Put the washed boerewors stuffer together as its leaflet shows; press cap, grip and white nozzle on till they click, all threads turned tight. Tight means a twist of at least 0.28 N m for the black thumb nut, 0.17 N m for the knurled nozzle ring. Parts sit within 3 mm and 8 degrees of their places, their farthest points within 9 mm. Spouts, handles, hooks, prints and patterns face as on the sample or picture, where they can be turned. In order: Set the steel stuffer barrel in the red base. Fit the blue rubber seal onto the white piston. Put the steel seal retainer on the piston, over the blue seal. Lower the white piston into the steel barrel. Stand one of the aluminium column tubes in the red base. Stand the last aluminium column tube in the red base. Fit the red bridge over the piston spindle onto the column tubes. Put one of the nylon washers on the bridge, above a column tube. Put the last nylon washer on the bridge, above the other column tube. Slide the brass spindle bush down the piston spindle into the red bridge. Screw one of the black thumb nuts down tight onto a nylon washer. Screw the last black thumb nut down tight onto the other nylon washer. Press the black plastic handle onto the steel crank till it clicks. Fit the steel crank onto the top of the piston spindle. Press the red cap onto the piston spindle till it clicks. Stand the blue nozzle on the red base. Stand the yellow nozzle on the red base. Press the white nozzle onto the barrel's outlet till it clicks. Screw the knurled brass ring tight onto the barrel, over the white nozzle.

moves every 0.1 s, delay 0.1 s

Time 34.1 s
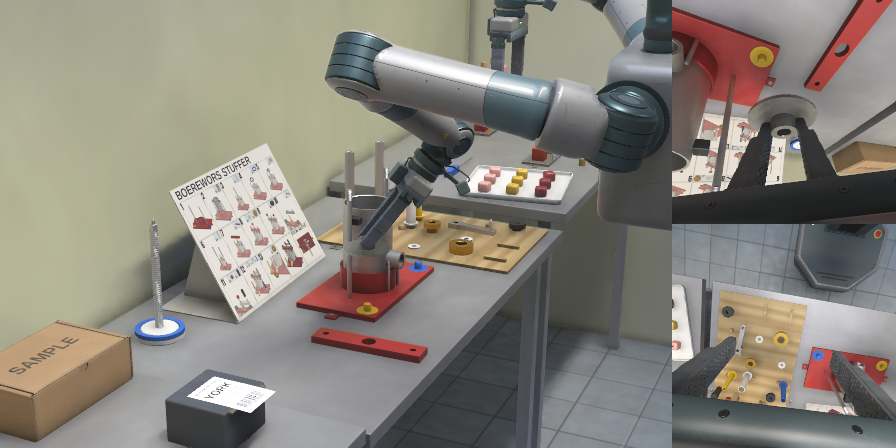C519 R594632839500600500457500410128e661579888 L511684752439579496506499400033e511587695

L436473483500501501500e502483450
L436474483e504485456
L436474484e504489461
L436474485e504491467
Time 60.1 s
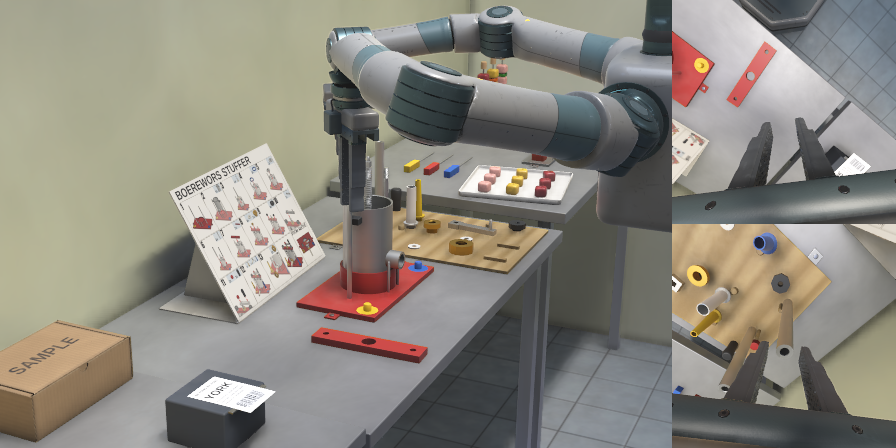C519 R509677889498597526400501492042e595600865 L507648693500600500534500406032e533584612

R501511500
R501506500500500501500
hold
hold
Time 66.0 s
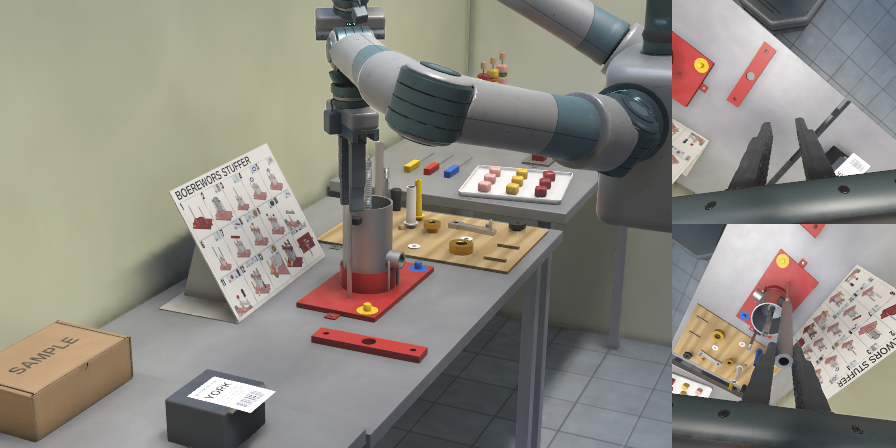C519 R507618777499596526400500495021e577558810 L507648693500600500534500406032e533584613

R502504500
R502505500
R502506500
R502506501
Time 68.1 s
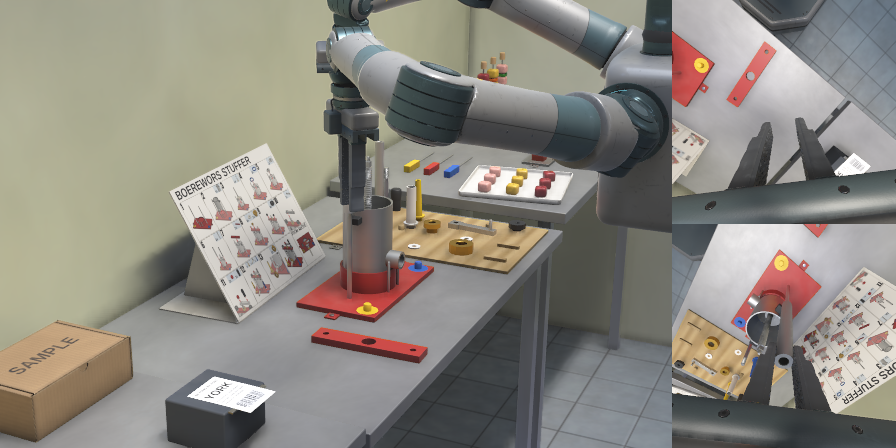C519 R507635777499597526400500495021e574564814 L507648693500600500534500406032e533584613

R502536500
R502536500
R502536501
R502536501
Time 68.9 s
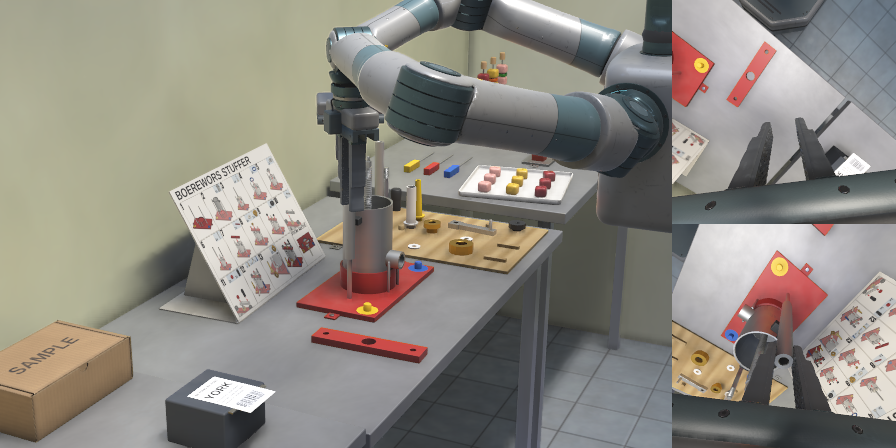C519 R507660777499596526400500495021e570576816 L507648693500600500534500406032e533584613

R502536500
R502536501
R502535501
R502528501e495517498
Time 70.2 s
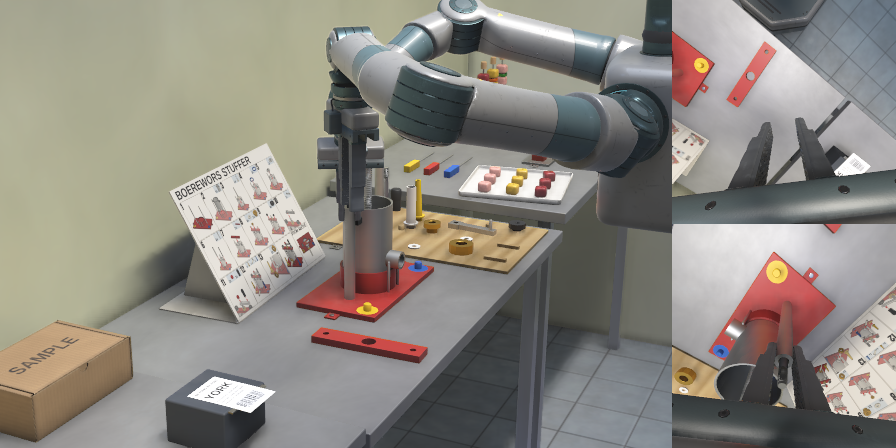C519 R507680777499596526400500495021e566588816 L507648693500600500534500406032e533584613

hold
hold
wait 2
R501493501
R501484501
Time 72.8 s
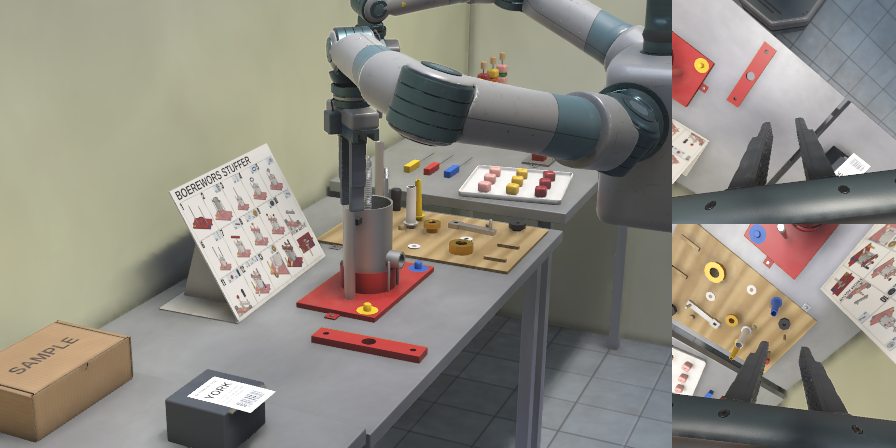C519 R519645854498597525400500493042e602573862 L507648693500600500534500406032e533584612

R513499571
R513499571
R512499571
R512500571
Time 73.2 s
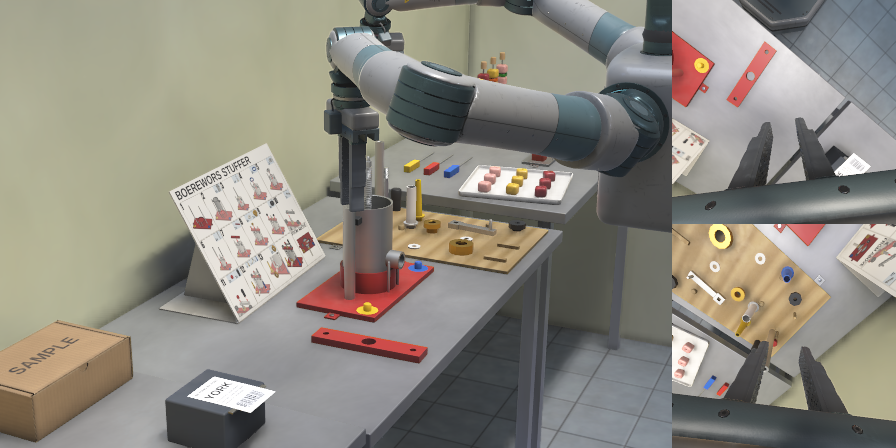C519 R522645877498597525400500493042e609576869 L507648693500600500534500406032e533584612

R512506569
R512514565
R510527555501499501500e500521508
R508539544
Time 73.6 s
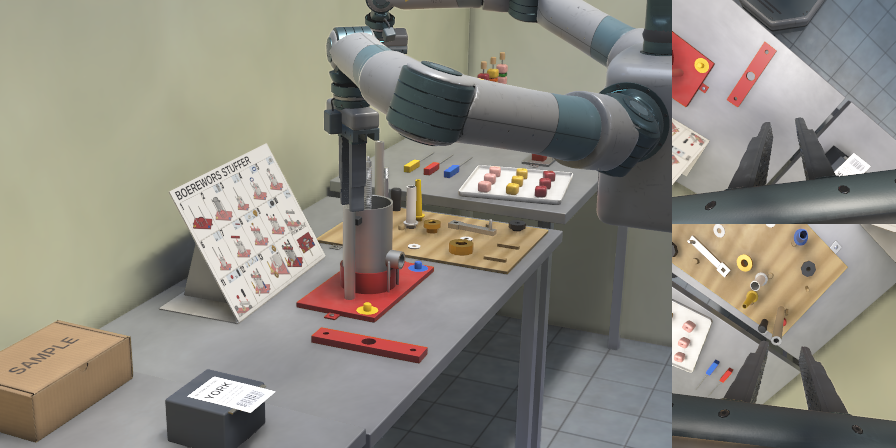C519 R526647900499597525400500493042e612581873 L507648693500600500534500406032e533584612

R506548530
R504551518
R503543509
R502531503
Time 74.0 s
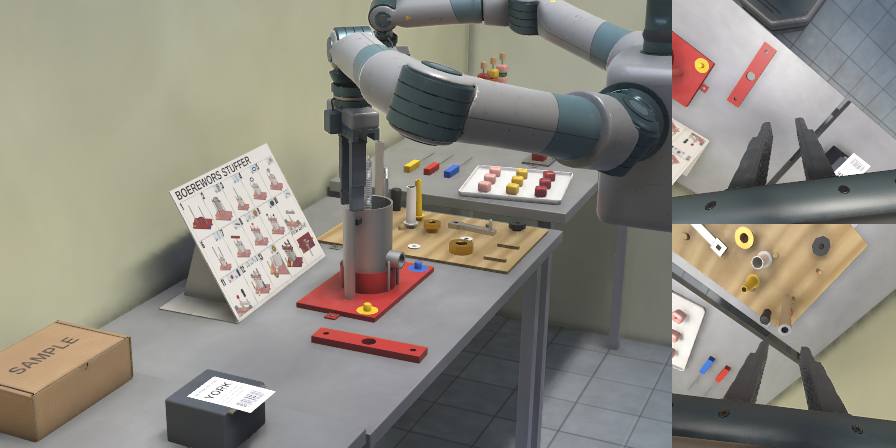C519 R528661912498597525400500492042e612590876 L507648693500600500534500406032e533584612

R501517500
hold
hold
hold
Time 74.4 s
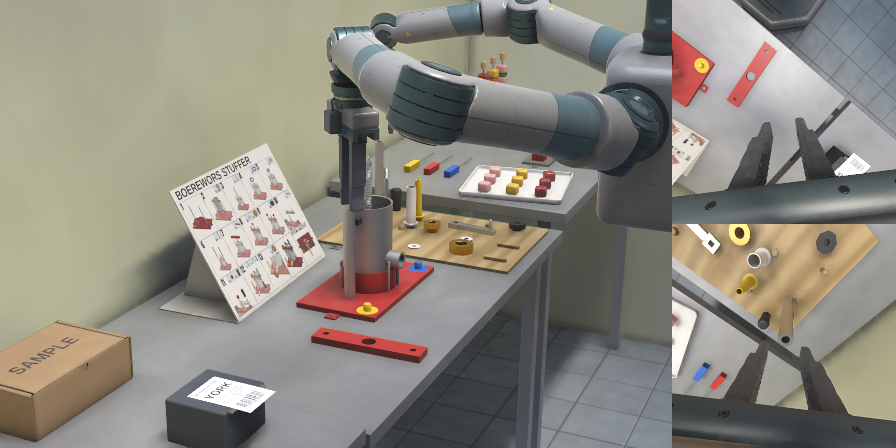C519 R528670913498597526400500492042e612594877 L507648693500600500534500406032e533584612

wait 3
R501499499
R501499498
hold
R501499499
hold
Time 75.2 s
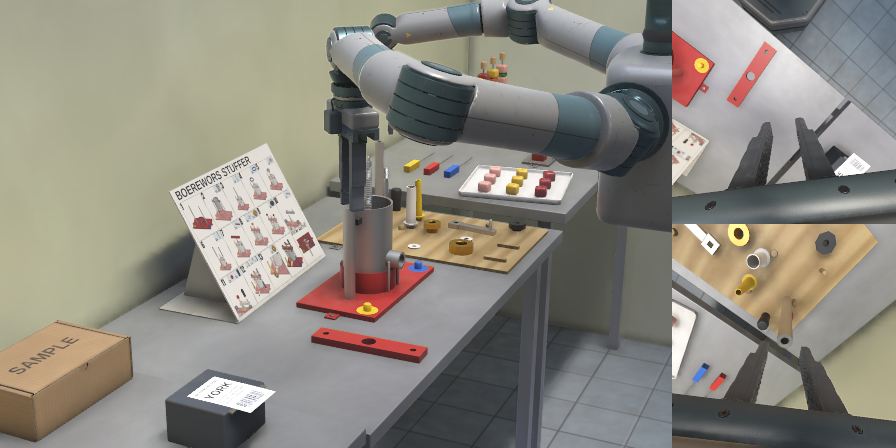C519 R527670913498597526400500492042e612594877 L507648693500600500534500406032e533584612

hold
R501503500
R501508500
R501516500
R501522500
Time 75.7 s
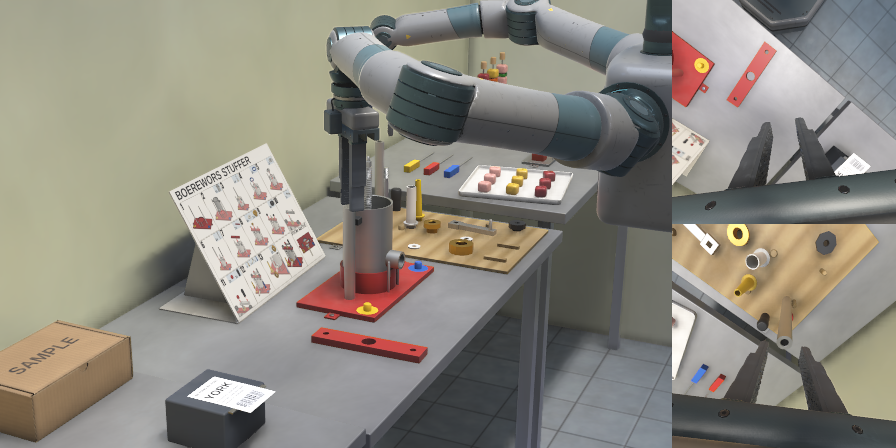C519 R527672913498597526400500492042e612594877 L507648693500600500534500406032e533584612

R501524500
R502522499
R501515500500500500500
R502510500
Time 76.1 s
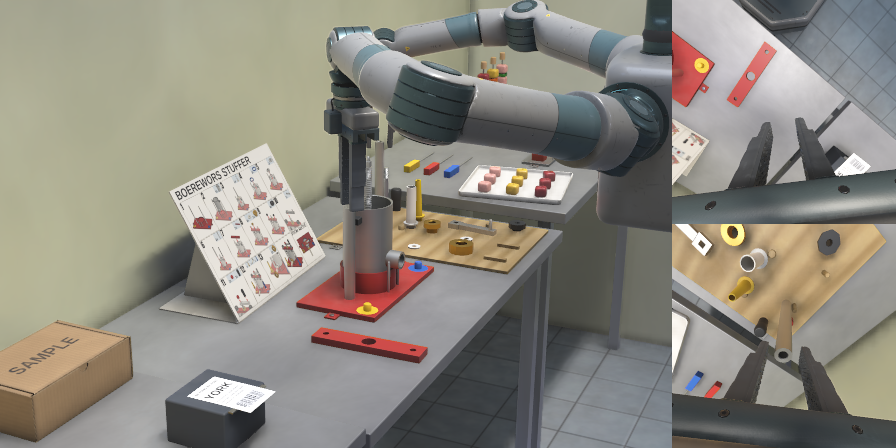C519 R527679913498597526400500492042e611598877 L507648693500600500534500406032e533584612

R501506500
R501502499
hold
R501499499500500500460
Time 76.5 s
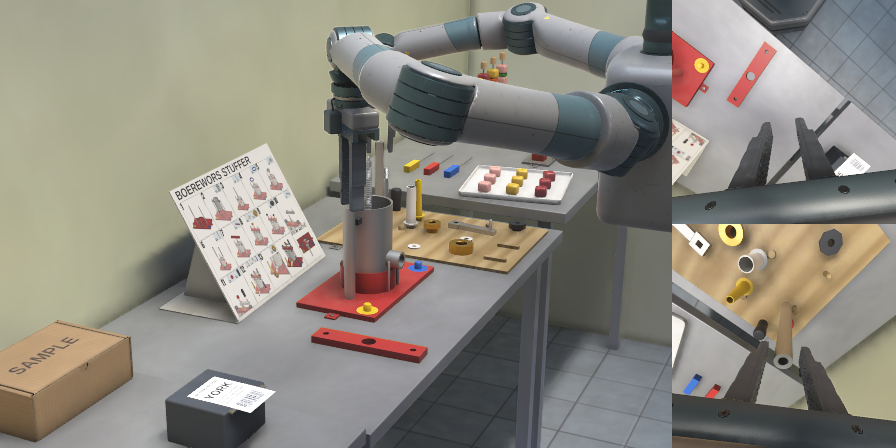C519 R527682913498597526400500492042e611600877 L507648693500600500534500406032e533584612

R502499500500500500460
R502499500500500500460
hold
hold
hold
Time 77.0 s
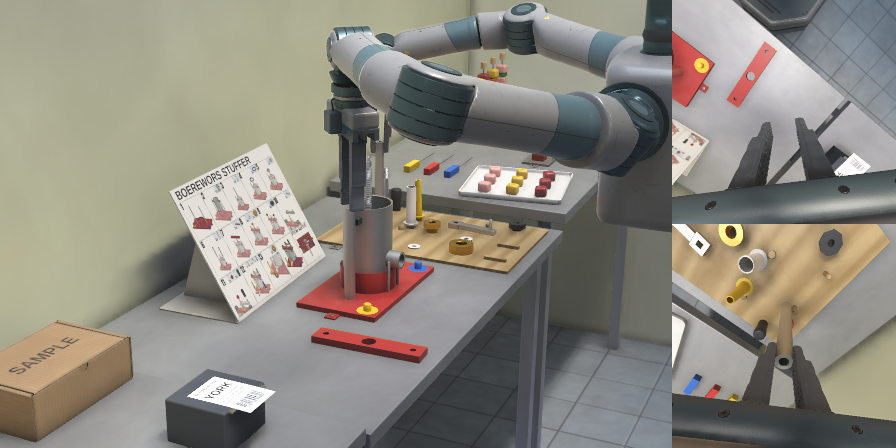C519 R527681913498597525400500492021e611600877 L507648693500600500534500406032e533584612

R501492500
R501484499500501500500
R501468496500502500500
R501455490500503500500e498476494
R501446478500504500500
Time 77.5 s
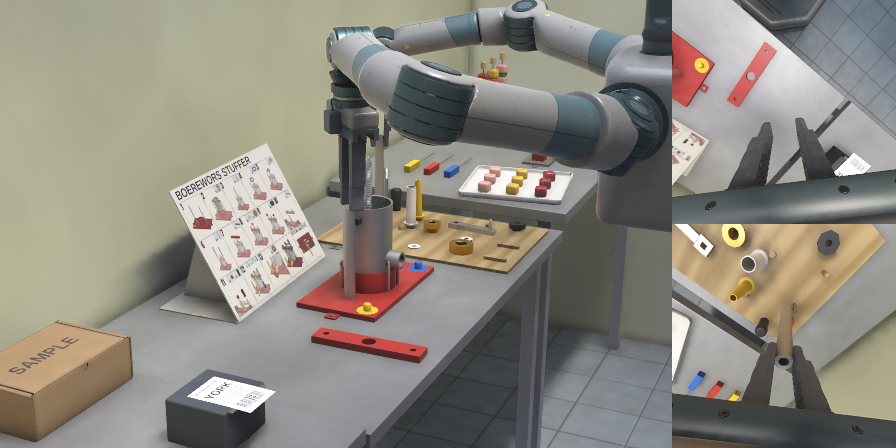C519 R527676913498597525400500493021e611598877 L507648693500600500534499406032e533584612

R502443466500504500500
R502449453500504500500
R502455445500505500500
R501461439500505500500
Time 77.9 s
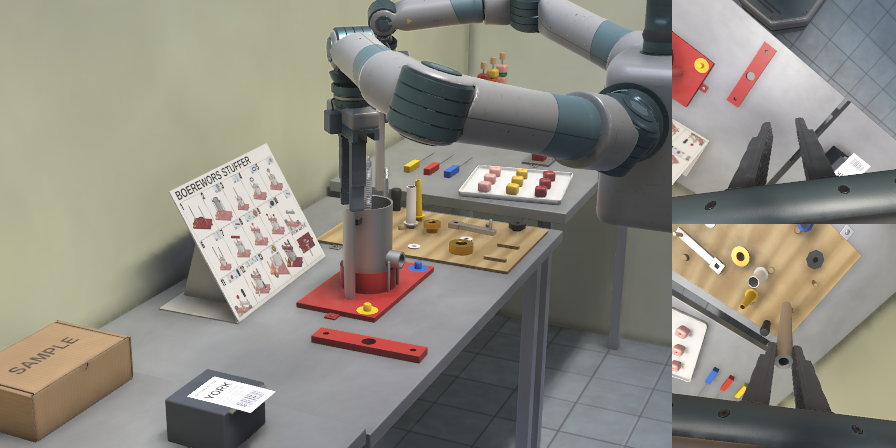C519 R527658901499597526400500498021e613587875 L507648693500600500534500406032e533584612

R501464437500505500500
R501465436500505500500e492474485
R502466436499505500500e490474483
R502465436499505500500e488474480
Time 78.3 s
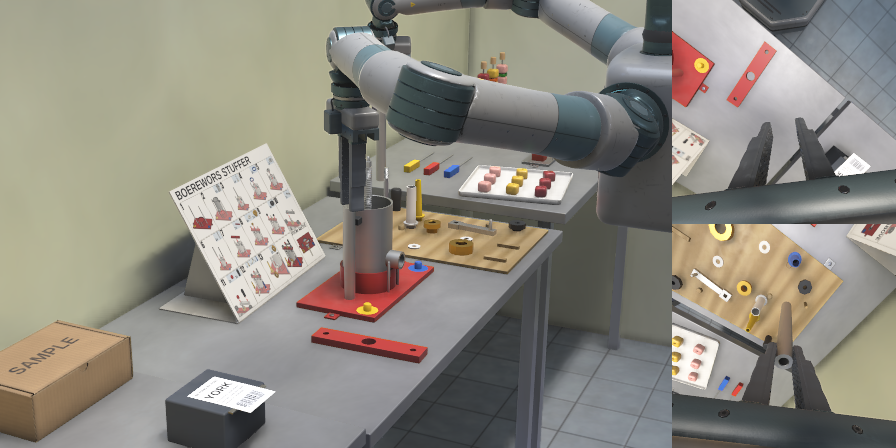C519 R527647881501596526400500504021e613578872 L507648693500600500534500406032e533584612

R501465435499504500500e487476479
R501465436500504500500e485476477
R501466436500505500500e484476475
R502466436500505500500e483476472
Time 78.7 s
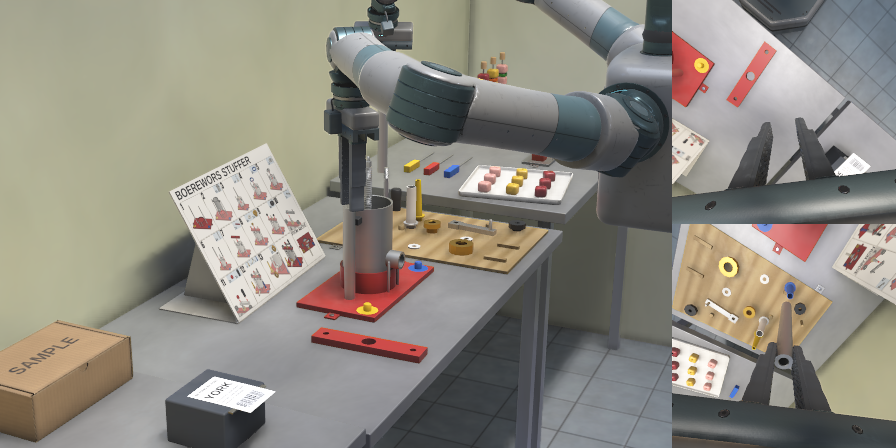C519 R527635859502597526400499509021e609569866 L507648693500600500534500406032e533584612

R502466436499505500500e483477471
R502465436499504500500e482477468
R502465438500504500500e482477467
R502467440500504500500e482478465
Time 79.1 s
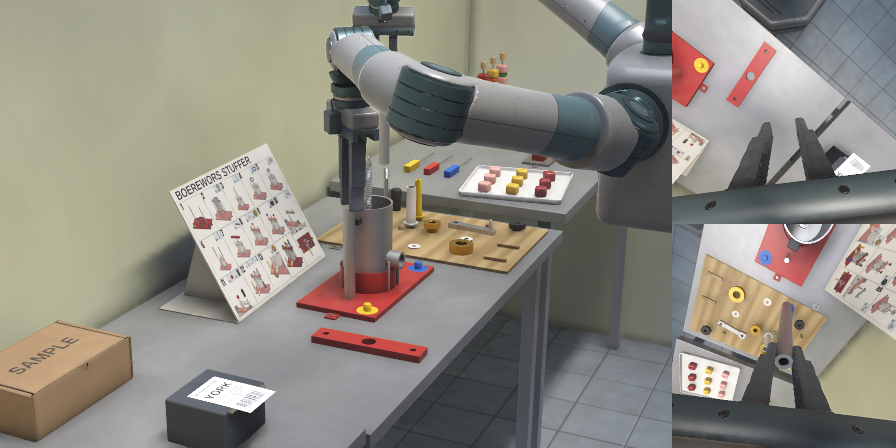C519 R527624838503597525401500514021e604560856 L507648693500600500534500406032e533584612

R502470444500505500500
R502479454
R502488466500503500500
R502500480
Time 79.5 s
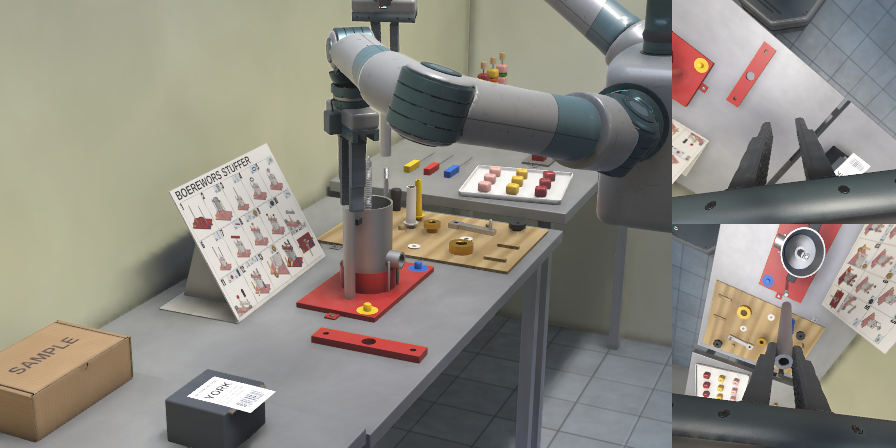C519 R527616820505597525402500519021e600553846 L507648693500600500534500406032e533584612

R502508490499502501500
R502508497
R502505500
R502501500500500500500
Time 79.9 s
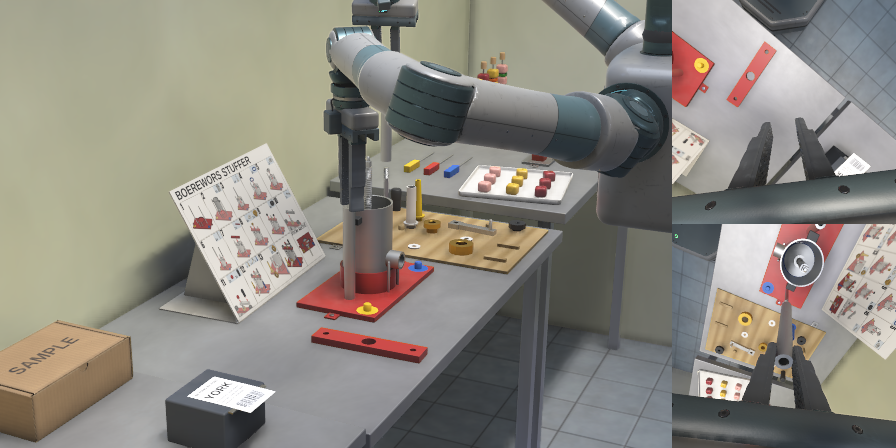C519 R527618817505597525402499521021e598553844 L507648693500600500534500406032e533584612

hold
hold
hold
hold
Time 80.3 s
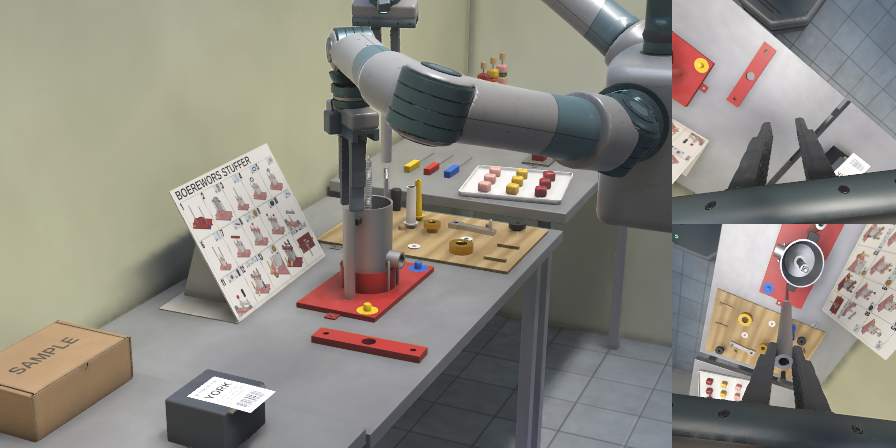C519 R527618816505597525402499521021e598553844 L507648693500600500534500406032e533584612

hold
R502499502
R502499502
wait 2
R502498501
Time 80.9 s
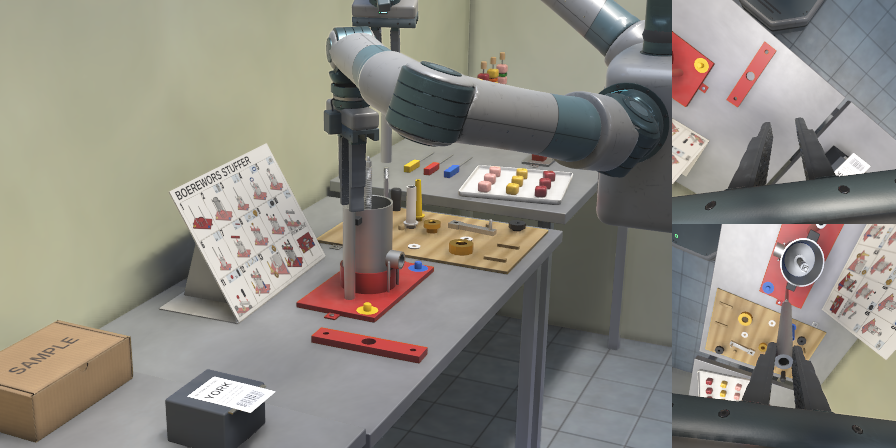C519 R527618817505597525402499521021e598554844 L507648693500600500534500406032e533584612

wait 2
R502499501
R502501500
R502502500
R502504500
R502505500
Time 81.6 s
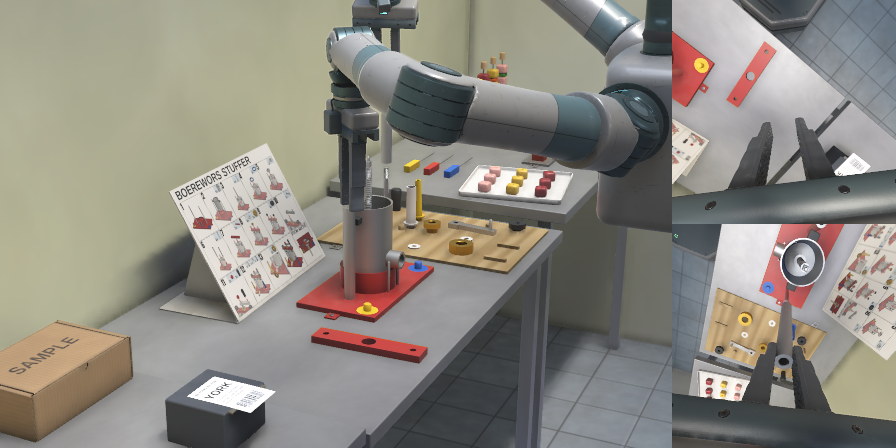C519 R527619817505597525402499521021e598554844 L507648693500600500534500406032e533584612

R502506500
R502506501
R502506501
R502506501
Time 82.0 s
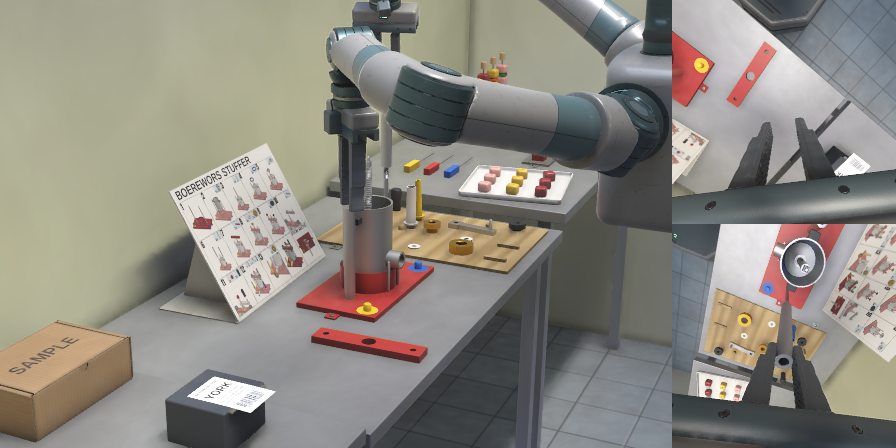C519 R528621817505597525402499521021e597555845 L507648693500600500534500406032e533584612

R502506500
R501505500
R501504500
R502503500
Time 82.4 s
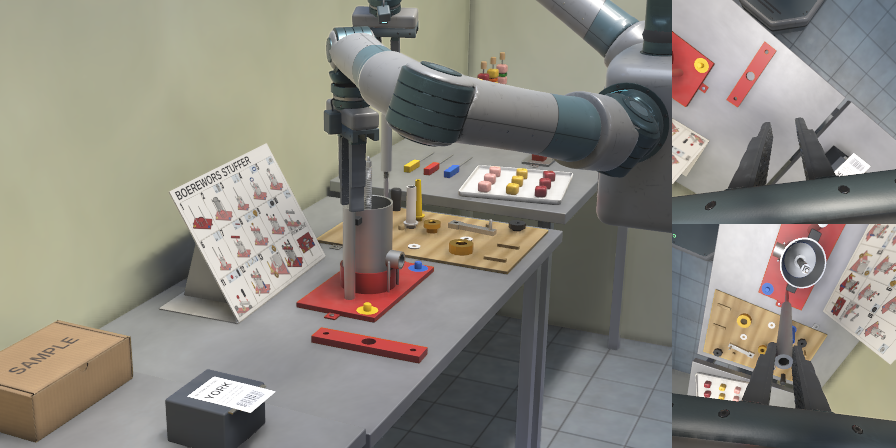C519 R527623817505597525402499521021e597556845 L507648693500600500534500406032e533584612

hold
R502500501
hold
hold
R502505500
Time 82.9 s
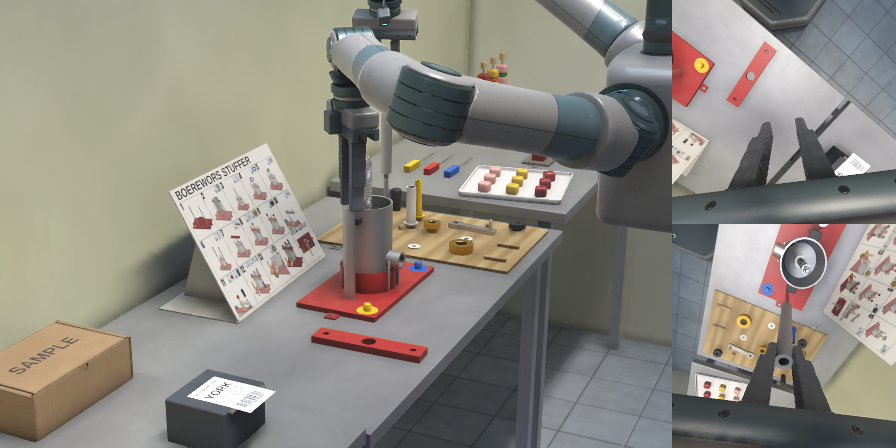C519 R527624817505597525402499521021e597556845 L507648693500600500534500406032e533584612

R502512500
R502522500e494509502
R501529501e493512503
R502534501e492514503
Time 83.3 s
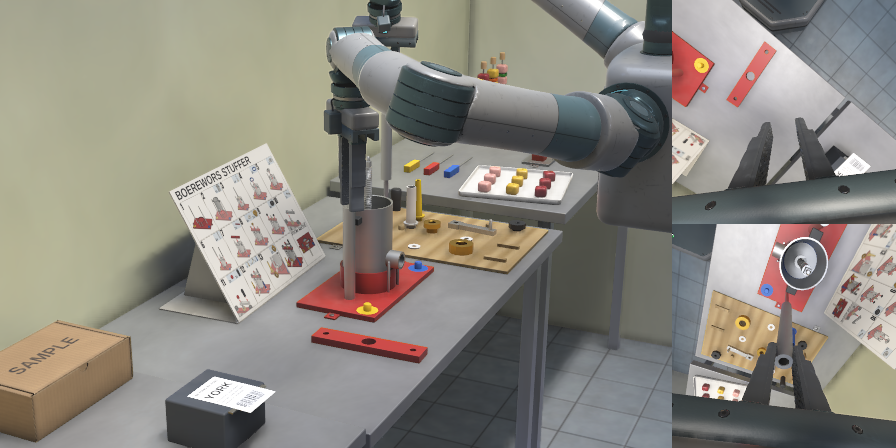C519 R527629817505597525402499521021e596558846 L507648693500600500534500406032e533584612

R502536500
R502536500
R502536500
R502536500
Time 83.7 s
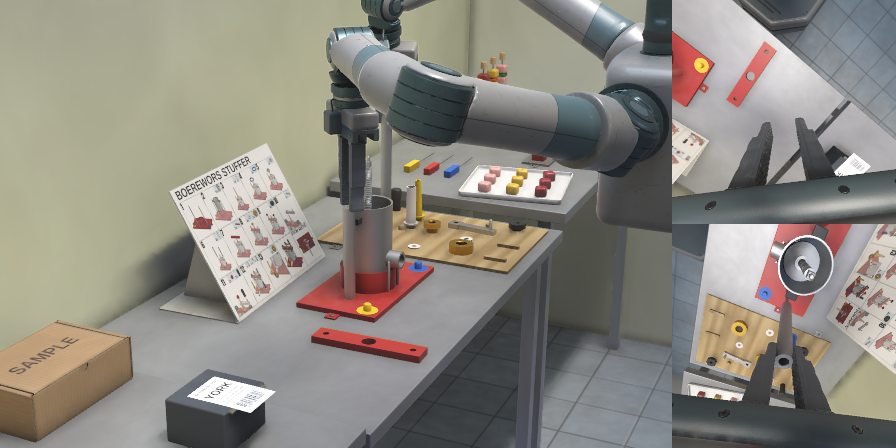C519 R528641817505597525402499521021e594562848 L507648693500600500534500406032e533584612

R502536501
R502536500
R501536500
R502536500
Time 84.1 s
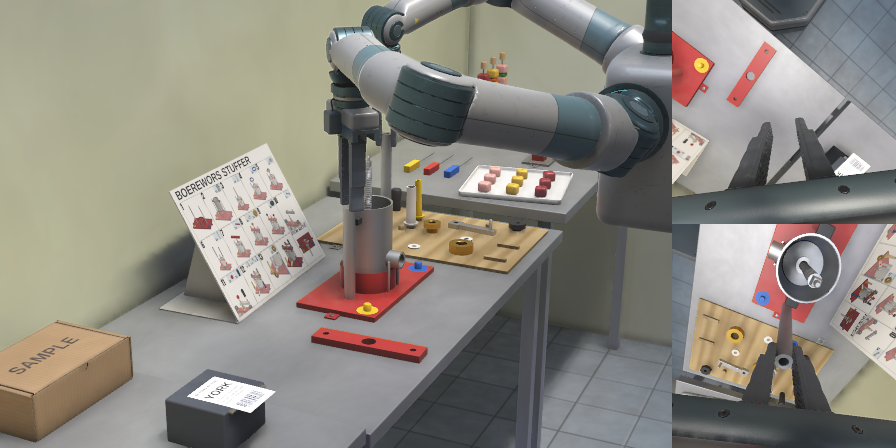C519 R528654817505597525402499521021e592568850 L507648693500600500534500406032e533584612

R501536500
R502536500e490520500
R501536500e490519499
R502536500e490519498
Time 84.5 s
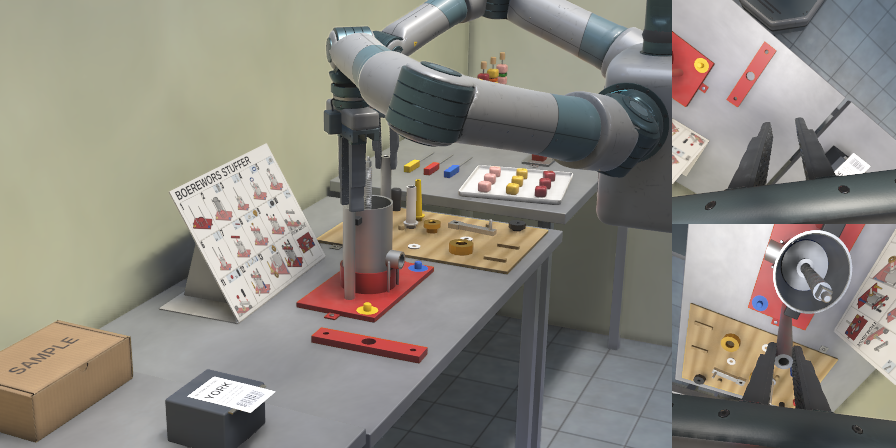C519 R528666817505597525402500521021e589575850 L507648693500600500534500406032e533584612

R502534501
R502528501
R502520501
R502513500
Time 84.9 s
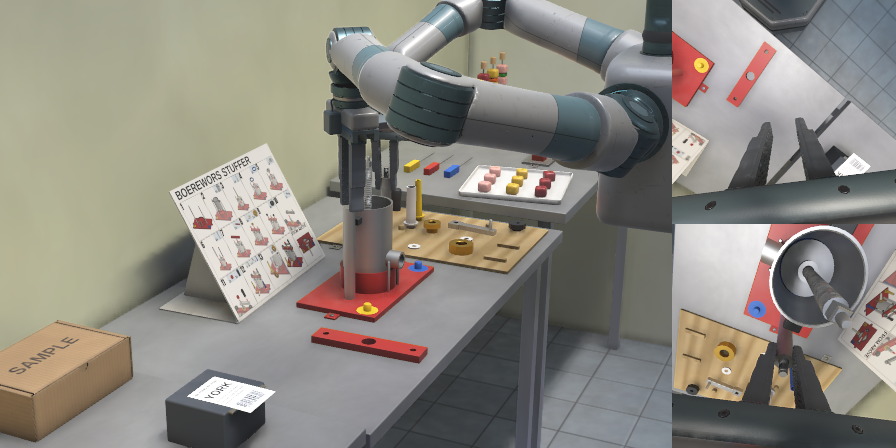C519 R527677817505597525402499521021e587581850 L507648693500600500534500406032e533584612

R502508500
R501504501
R501501501
hold
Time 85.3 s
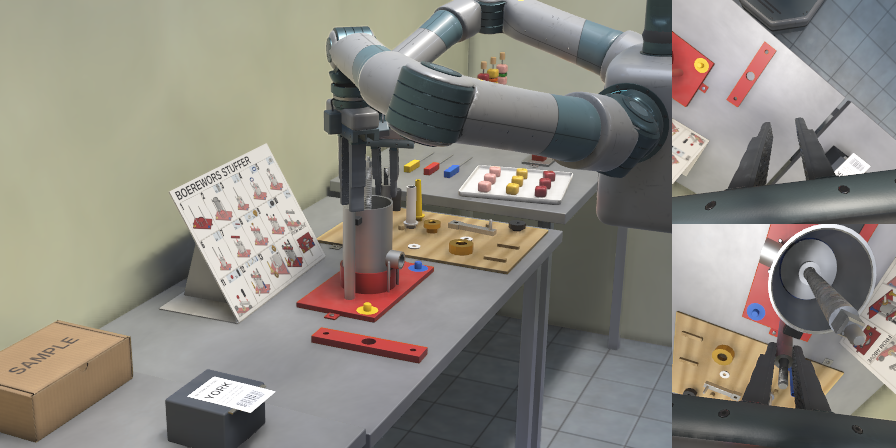C519 R528680817505597525402500521021e586583851 L507648693500600500534500406032e533584612

hold
R502500501500500500512
hold
hold
R501499500
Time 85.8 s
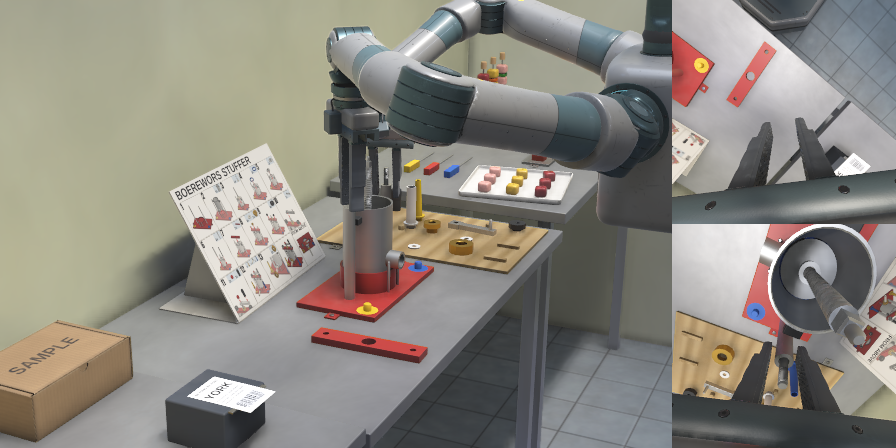C519 R528681817505597525402500521033e586583851 L507648693500600500534500406032e533584612

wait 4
R501499500
hold
hold
R502493500 L502494501500501500500
R502485500 L502490502500503500538
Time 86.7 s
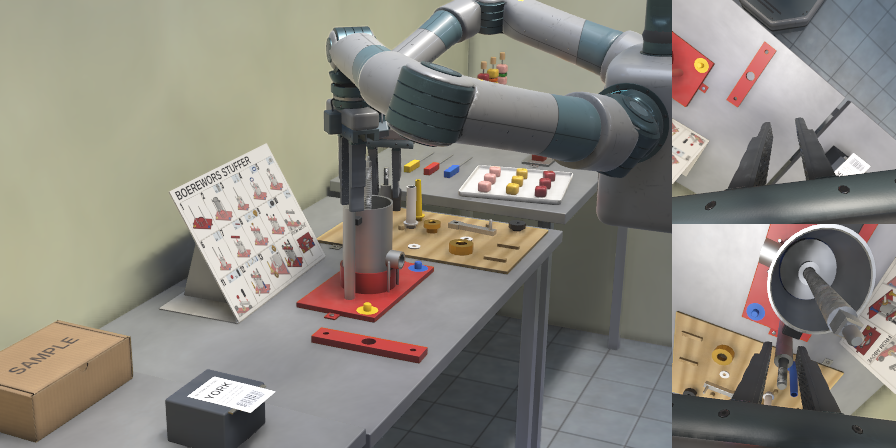C519 R527680817505597525402500521033e586583850 L507648693500600500534500406032e533584612

R502470501498500501500 L504492507500505500500
R504456504496500501500 L505500512500508500500
R508446511495500501500 L508515520500511500500
R514442520494500501500e532474521 L509529527500514500500e484501521
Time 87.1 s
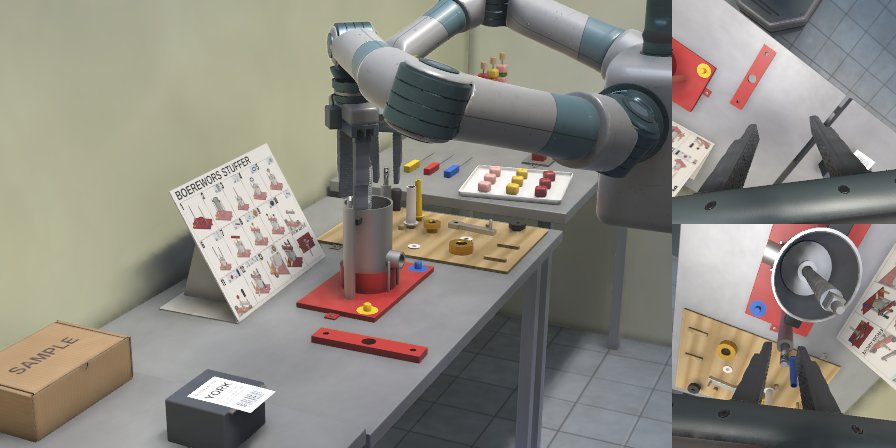C519 R528670817504597523402499521033e588579852 L508646695500600500528500404070e533583614

R520446531493500501500e541477528 L511541533500517500500e479504527
R526453541493500501500 L511547536500519501500e477507531
R531465549493500501500 L513552536500520500500e475513534
R533473553493500501500 L512554535501520500500e476517534
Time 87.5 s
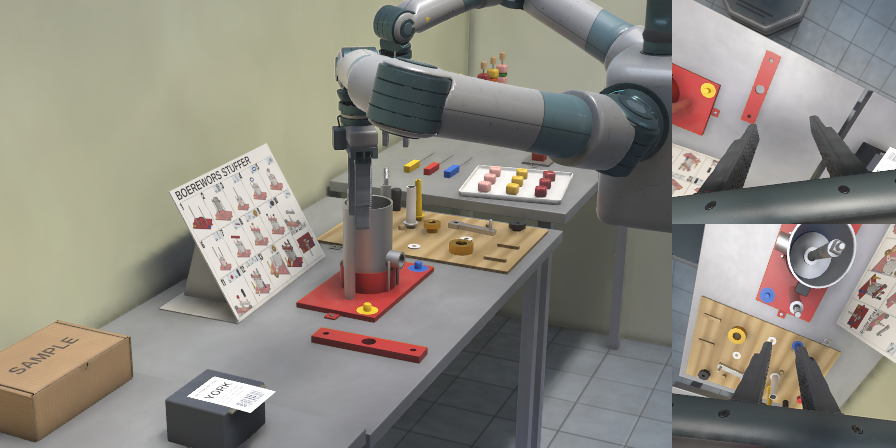C519 R534653827503599515402499521033e601571861 L511660706500600499509499400070e527584622

R535478555493500501500 L511557531501519500500e477521533
R535481555494500501500 L510559528501518500500e478525533
R532486550494500501500 L508561523501518500500e480527531
R528494543495500501500 L507563519501518500500e482530530
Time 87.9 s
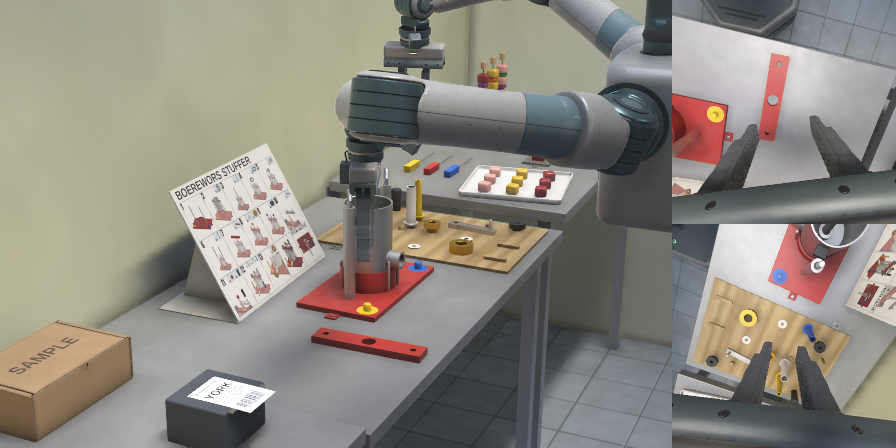C519 R545646846501600507402499521033e620571874 L514679716500600499487499401070e519590633

R521507532495500501500 L505564514501517501500e485532526
R514518521496500500500 L504564511501516501500e487533524
R508523511497500500500 L503560506501514501500
R504521504 L502554503501512500500
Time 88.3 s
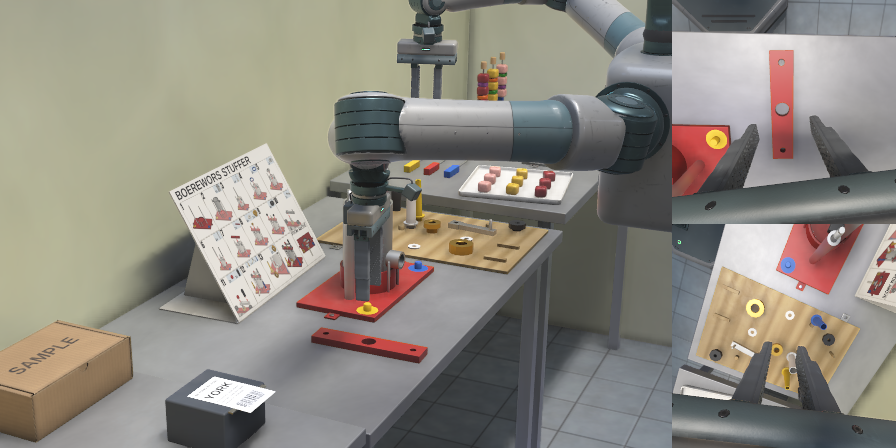C519 R551649856500600501402500520033e632576881 L515701721500600499468499405070e514600641

R502514501 L502542500500509500500
L502528500500506500500
L501515500
hold
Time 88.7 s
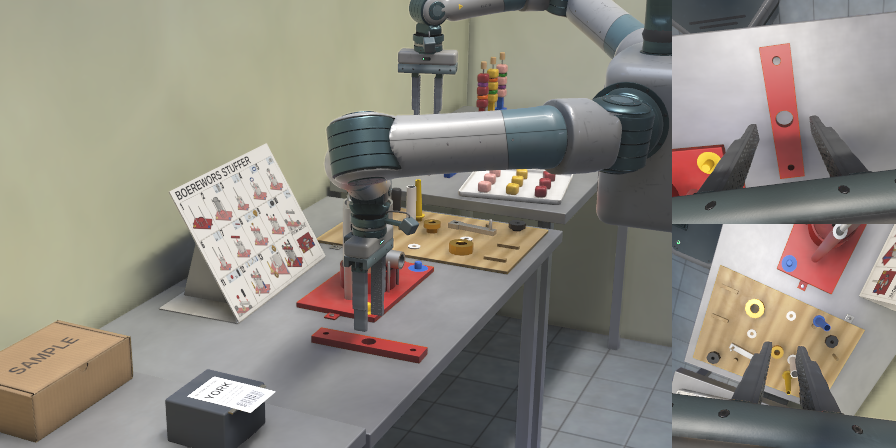C519 R552654857500600500402500521033e633579882 L516714722500600499459500409070e512609645

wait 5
R501499499 L500499499
L500499498
hold
hold
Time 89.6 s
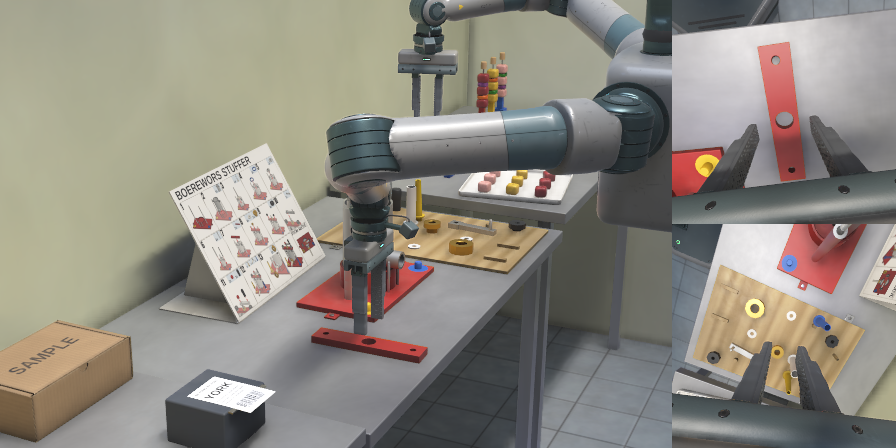C519 R552654857500600501402500521033e633579882 L515715722500600500458500409070e512610646

hold
R501499499
hold
L501503500
L501509500501501500500
L501518499
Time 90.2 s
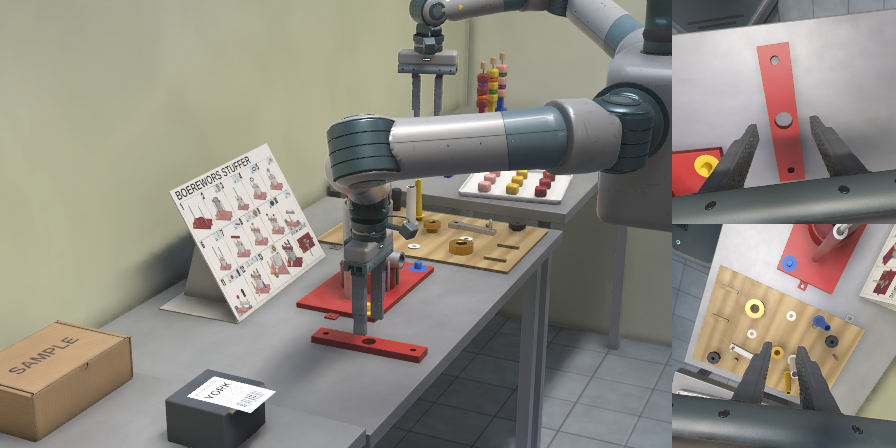C519 R552654857500600501402500521033e633579882 L515716721500600500458500409070e512610645

L501526499
L501527499
L501522500
L501513500500500501500
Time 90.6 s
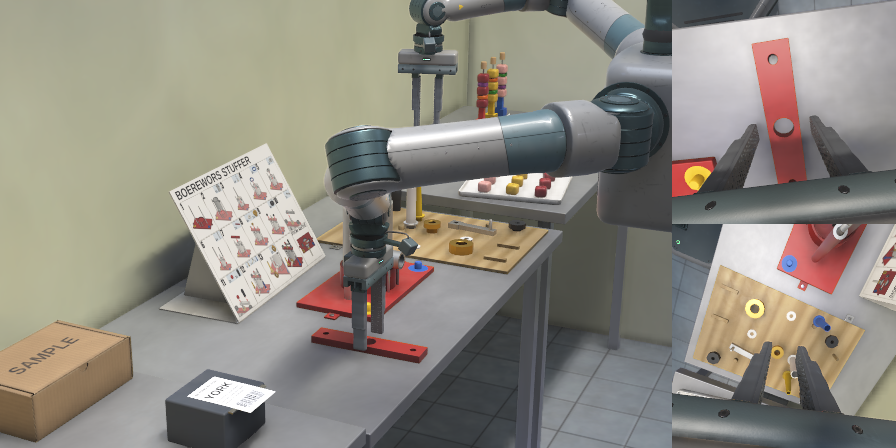C519 R552654857500600501402500521033e633579882 L515724721500600500457500410070e511615646

L501506500
hold
hold
L501499499500500500460
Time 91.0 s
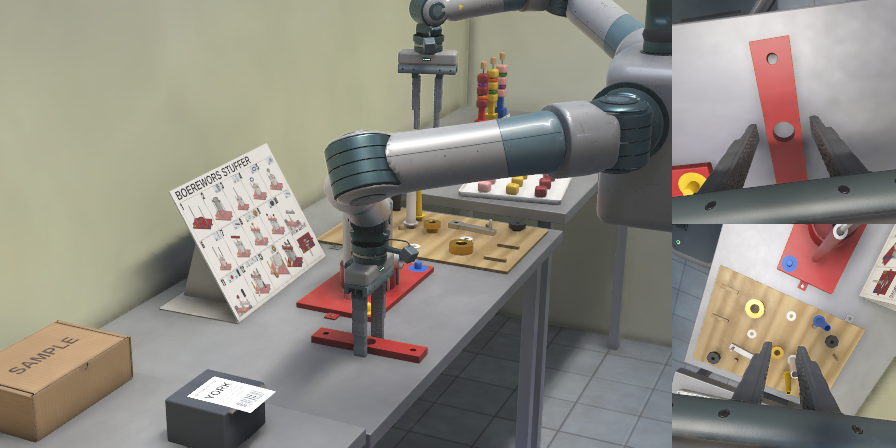C519 R552654857500600501402500521033e633579882 L516727721500600500457500410070e511617647

L501499499500500500460
L501499499500500500460
L501499500500500500490
L501499500500500500490e499498503
L501499500500500500490e499498503
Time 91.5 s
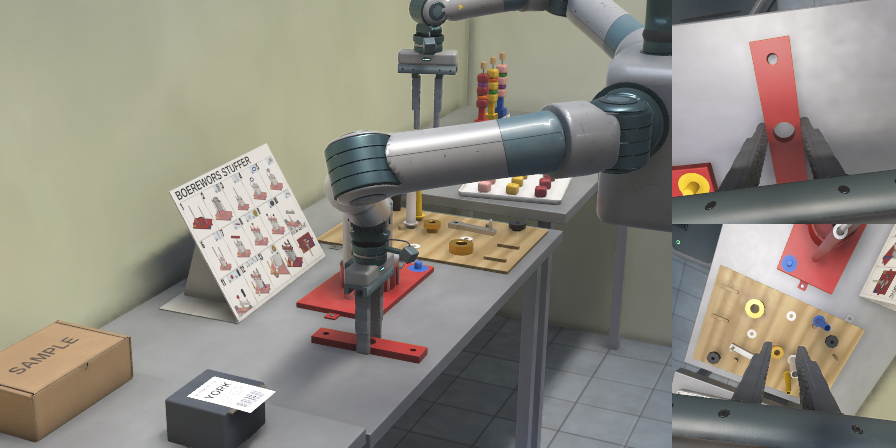C519 R552654857500600501402500521033e633579882 L516727721500600500457500410044e511617647

Le499499503
hold
hold
hold
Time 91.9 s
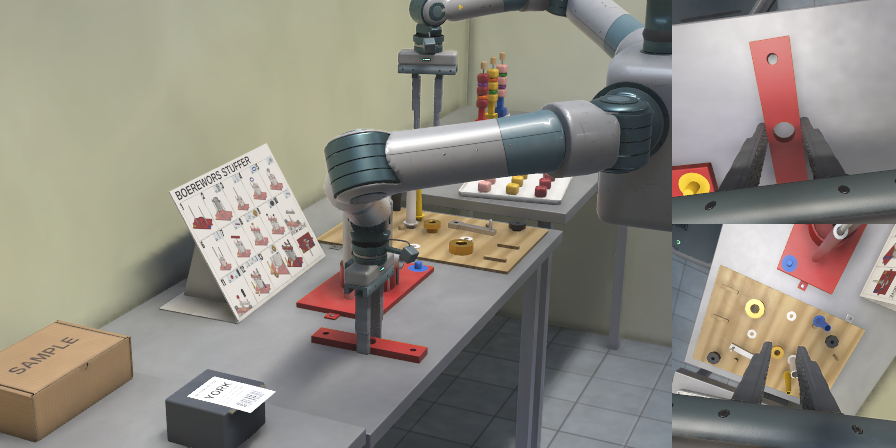C519 R552654857500600501402500521033e633579882 L516727721500600500457500410044e511616648

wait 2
L500493499500498500500
L501485500500496500500
L500469500500493500500
Re497501499 L501455501500489500500e502475493
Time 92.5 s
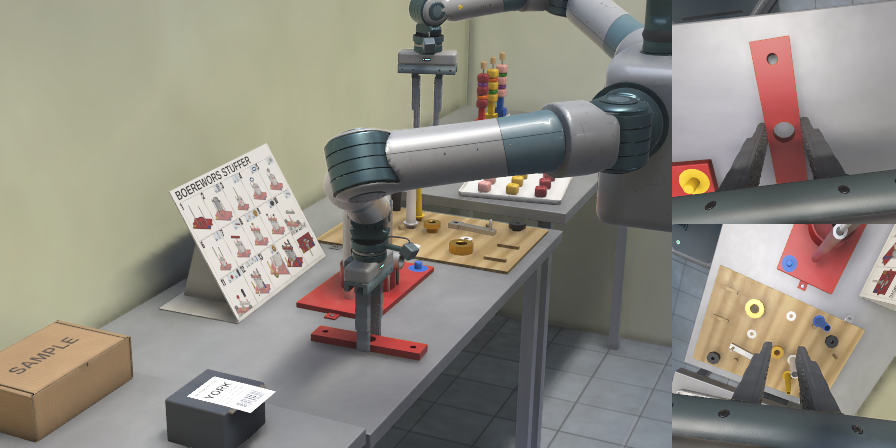C519 R552654857500600501402500521033e633579882 L516724721500600500460500408044e511616647

L501441504500485500500e502467495
L501434507500482500500e503465496
L502431513500480500500e502464503
L502432518500479500500e501466510
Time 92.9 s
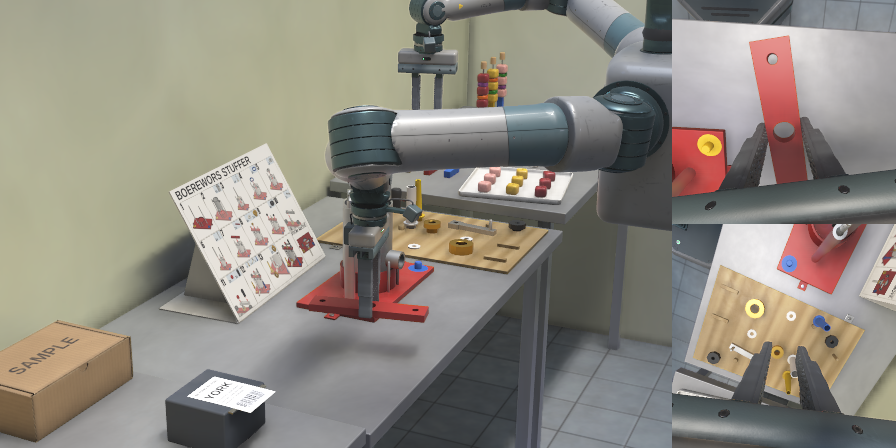C519 R552654857500600501402500521033e633579882 L515706723500600500476500403044e512606645

L502433525500478500500e499466518
L502437530500477500500e499464525
L502441536500477500500
L502445541500477500500
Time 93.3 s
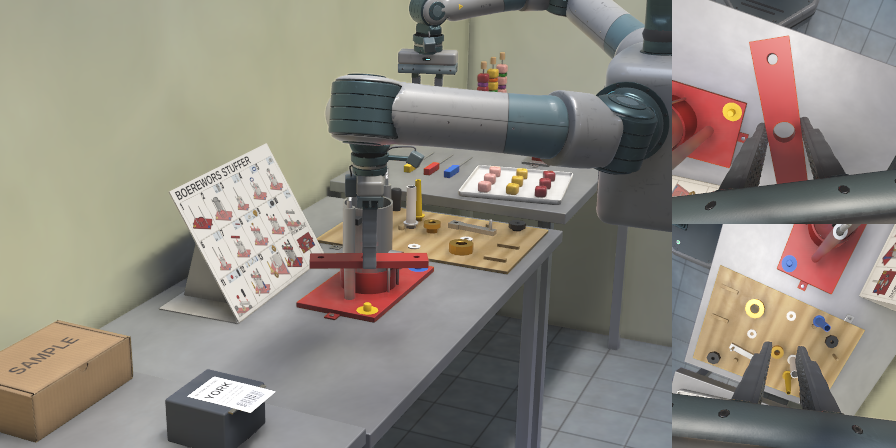C519 R552654857500600501402500521033e633579882 L516685731500600500502500400044e512595648

L502450545500476500500
L502454549500476501500
L503458553500476501500
L503461556501476501500e502475555
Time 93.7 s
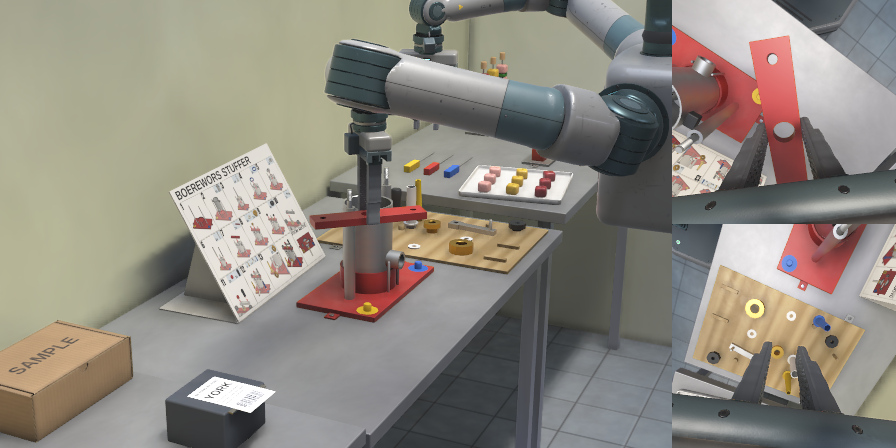C519 R552654857500600501402500521033e633579882 L516669746500600499529499404044e512584661

L503463558501476500500e505476558
R501499499 L502464559501476500500e507478557
L502465558501477500500e510481558
L502465558501477501500e512483558
